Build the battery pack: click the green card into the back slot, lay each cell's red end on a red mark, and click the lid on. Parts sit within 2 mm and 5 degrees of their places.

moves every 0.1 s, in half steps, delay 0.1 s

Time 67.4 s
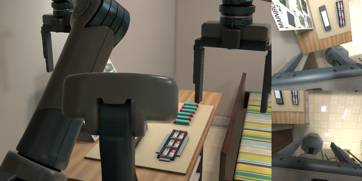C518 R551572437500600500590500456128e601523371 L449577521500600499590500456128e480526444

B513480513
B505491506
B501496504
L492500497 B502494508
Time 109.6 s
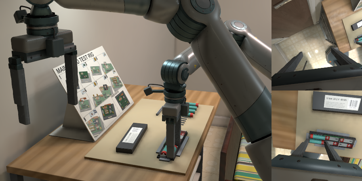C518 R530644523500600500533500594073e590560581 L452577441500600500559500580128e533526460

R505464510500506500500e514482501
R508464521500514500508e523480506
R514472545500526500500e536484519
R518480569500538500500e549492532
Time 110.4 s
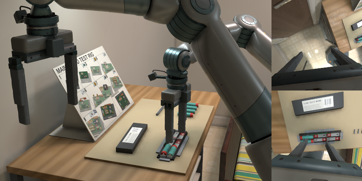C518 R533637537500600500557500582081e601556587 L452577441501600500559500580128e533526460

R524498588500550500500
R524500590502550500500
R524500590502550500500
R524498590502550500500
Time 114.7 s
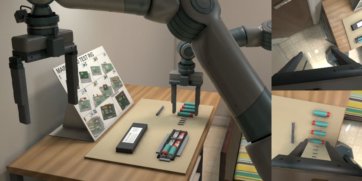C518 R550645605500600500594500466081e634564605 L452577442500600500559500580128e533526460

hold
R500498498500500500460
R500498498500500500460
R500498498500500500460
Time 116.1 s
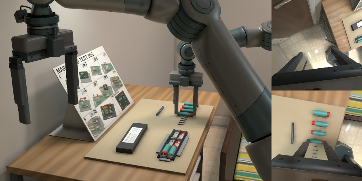C518 R550645605500600500594500466064e635564605 L452577442500600500559500580128e533526460

R499460484500488502500
R495468470500474500500
R492478458500462500500
R490486449500454500500e479492492
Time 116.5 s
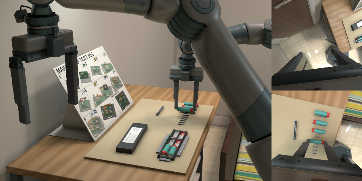C518 R550639603499600500596501472064e635562604 L452576441500600500559500580128e533526460

R489492445500452500500
R489496445500450500500
R491498443500450500500
R491498445500450500500
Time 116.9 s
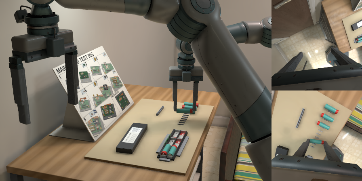C518 R548637594500600500600500500064e633560603 L452577441500600500559500580128e533526460

R489498445500450500500
R489498445498450500500e473498492
R489498445498450500500e473498492
R489498445500450500500
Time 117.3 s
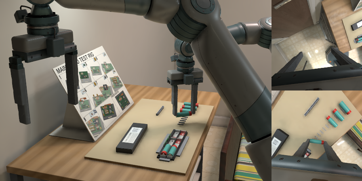C518 R546637585500600500596500529064e629561602 L452577441500600500559500580128e533526460

R489498445500450500500
R491498445500450500500
R491498445500450500500
R491498443500450500500
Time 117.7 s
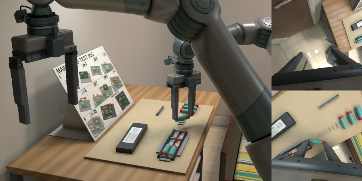C518 R544637576500600500583500555064e625560601 L452577441500600500559500580128e533526460

R489498443500450500500
R489498445498452500500e467502489
R489500445498450500500e467500487
R491500445500450500500
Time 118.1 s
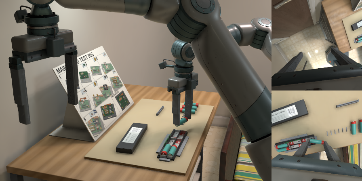C518 R542637567500600500564500577064e620561599 L452577441500600500559500580128e533526460

R491502447500452500500
R492502456500462500500
R495500468500472500500
hold
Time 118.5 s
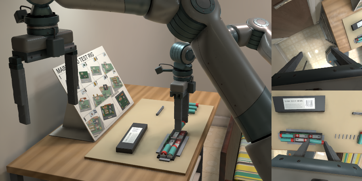C518 R540638558500600500540500592064e615561597 L452577441500600500559500580128e533526460

hold
hold
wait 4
R504498498
R508500495500498502500
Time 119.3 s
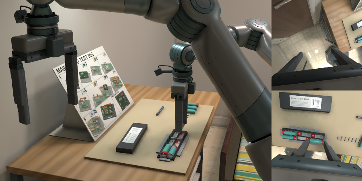C518 R540638556500600500534500594064e614561597 L452577441500600500559500580128e533526460

R510502495
R508508497
R504516498
R502524498
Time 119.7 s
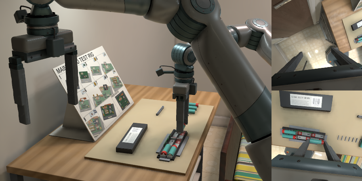C518 R541638556499600500533500594064e615561597 L452577441500600500559500580128e533526460

R502526498
R502522500
R502516500
R502510500
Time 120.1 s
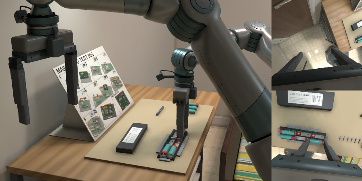C518 R541643556500600500533500594064e614563598 L452577441500600500559500580128e533526460

hold
hold
hold
R502500498500500500510
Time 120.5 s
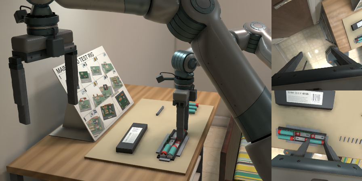C518 R541644556500600500533500594064e614564599 L452577441500600500559500580128e533526460

R502500498500500500509
hold
hold
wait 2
R502484500
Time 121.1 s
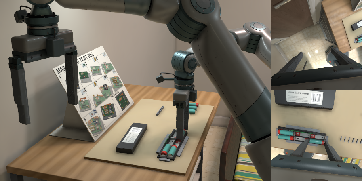C518 R541645556500600500533500594073e614564599 L452577441500600500559500580128e533526460

R502472500e503484494
R502462506500506500500
R503464516500512500508
R507472534500526500500
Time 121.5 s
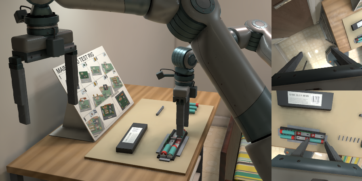C518 R541640556500600500535500594073e615562598 L452577441500600500559500580128e533526460

R512482549500538500500
R515490559500546500500
R515494563500550500500
R516496565500550500500e533498511
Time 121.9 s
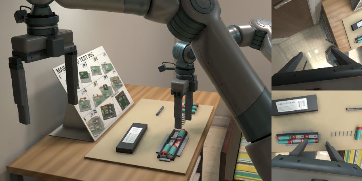C518 R543638564500600500554501584081e619561599 L452577441500600500559500580128e533526460

R516498565502550500500
R515496563502550500500
R515498563500550500500
R515498563500550500500
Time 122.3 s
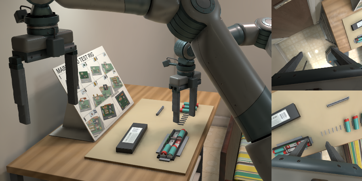C518 R545637575500600500576500565081e625561601 L452577441500600500559500580128e533526460

R514498565500550500500
R513498563502550500500
R516498565502550500500e520500504
R515498563502550500500
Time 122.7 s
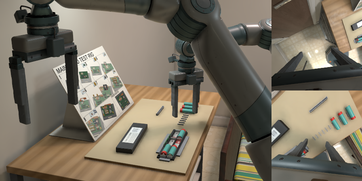C518 R548637587500600500592500540081e630562603 L452577441500600500559500580128e533526460

R515498563500550500500
R515498563500550500500
R516498565500550500500
R516498565502550500500
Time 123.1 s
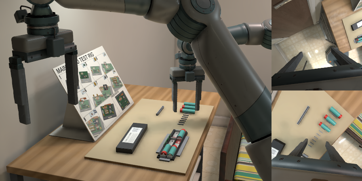C518 R550638598500600499599500511081e634562604 L452577441500600500559500580128e533526460

R513500563502550500500
R513500563502550500500e508500501
R513500561502548500500
R512498549502538500500
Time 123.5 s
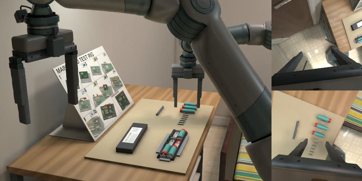C518 R552638609500600500598500482081e637563605 L452576442500600500559500580128e533526460

R509500533500528500500
R506500518
hold
R502498500502502500500
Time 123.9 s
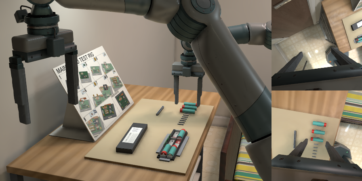C518 R554638615500600499594500467081e638564605 L452576442500600500559500580128e533526460

hold
hold
hold
R500498498
hold
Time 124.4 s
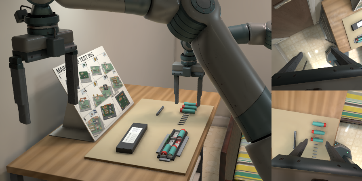C518 R554638615500600500594500466081e638563605 L452576442500600500559500580128e533526460

hold
R502502496
R502508496
R502520496
R502526498
R502528498
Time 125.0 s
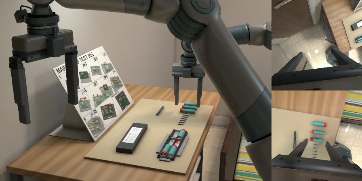C518 R554640614500600500594500466081e638564606 L452576442500600500559500580128e533526460

R502524498
R502518498
R500512498
hold
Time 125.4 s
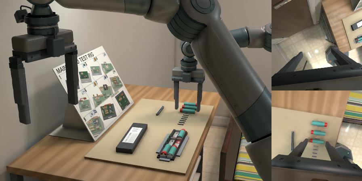C518 R554644614500600500594500466081e638566606 L452576442500600500559500580128e533526460

hold
R502498498
R502498498500500502460
R502498498500500502460
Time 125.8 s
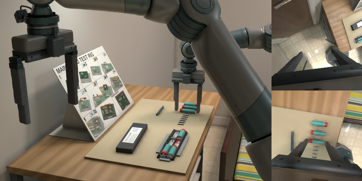C518 R554645614500600500594500466081e638567607 L452577442500600500559500580128e533526460

R502496498500500500460
R502496498500500500490
R500496498500500500490
R500498498500500500490
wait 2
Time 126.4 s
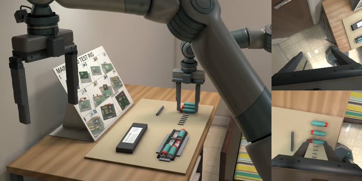C518 R554645614500600500594500466064e639567607 L452576442500600500559500580128e533526460

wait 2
R502482498
R502468496
R499458492500494500500
R494460482500488500500e493482491
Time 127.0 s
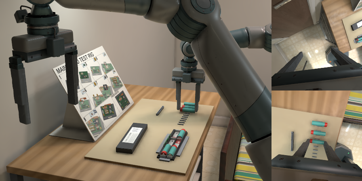C518 R554643614500600500594500466064e639566607 L452577442500600500559500580128e533526460

R489468467500474500500e485482489
R484476451500462500500
R481486439500454500500
R480492435500450500500
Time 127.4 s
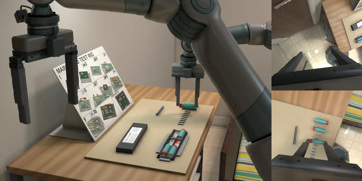C518 R552638610500600500598500478064e638563605 L452576442500600500559500580128e533526460

R480496435500450500500
R480498435500450500500
R480498435500450500500
R480498433498450500500e467496491
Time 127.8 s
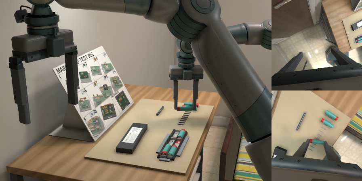C518 R549637600500600500600500507064e634563604 L452576442500600500559500580128e533526460

R480498435498450500500
R480498435498450500500
R480498435500450500500
R480498435500452500500
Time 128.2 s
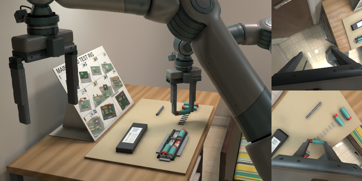C518 R545637589500600500593500536064e629562603 L452577441500600500559500580128e533526460

R480496435500452500500
R480498435500450500500e461498485
R480498435500450500500
R480500435500450500500
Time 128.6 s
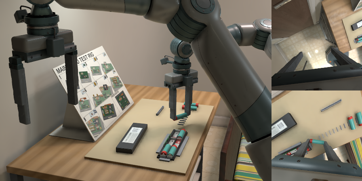C518 R542637578500600500579500561064e623562601 L452577441500600500559500580128e533526460

R480500435498450500500
R480500435498450500500
R481500437498450500500
R481500439500452500500e458500481
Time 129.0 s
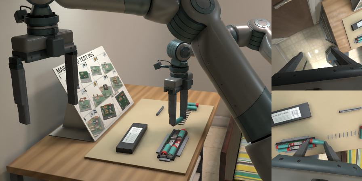C518 R538638568500600500558500582064e617562599 L452577441500600500559500580128e533526460

R486502449500462502500
R489500463500472502500
hold
R499498492
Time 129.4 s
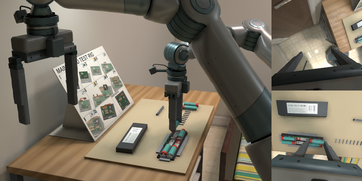C518 R535638559500600500537500593064e611562596 L452577441500600500559500580128e533526460

hold
R502498498
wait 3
R506498498
R508498497502500500500
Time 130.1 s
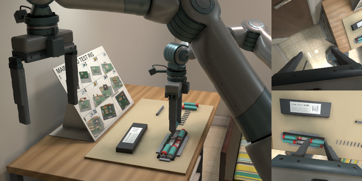C518 R535638558500600499534501594064e611562596 L452577441500600500559500580128e533526460

R510502497
R508508497
R506516498
R502524498
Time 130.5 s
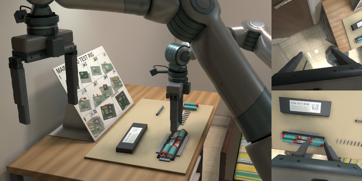C518 R536639558500600500534500594064e611562596 L452577441500600500559500580128e533526460

R502526498
R502524498
R502516500
R502510500
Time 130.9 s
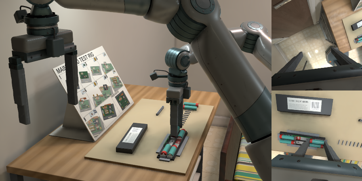C518 R536643558500600500534500594064e611564597 L452577441500600500559500580128e533526460

hold
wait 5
R502500500
hold
hold
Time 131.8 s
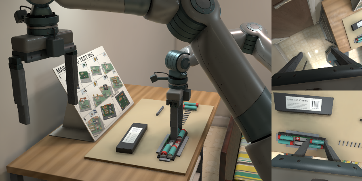C518 R536644558500600500534500594064e610565597 L452577441500600500559500580128e533526460

R502500500500498500510
R502500500500498500509
hold
hold
hold
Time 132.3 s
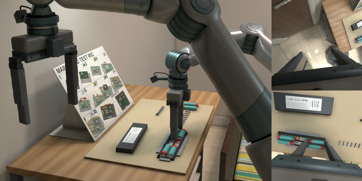C518 R536645558500600500533500594073e610565597 L452577441500600500559500580128e533526460

hold
R502484498
R502472500500502500500
R504462506500506500500
R507464517500514500508e514482497
R513472537500526500500
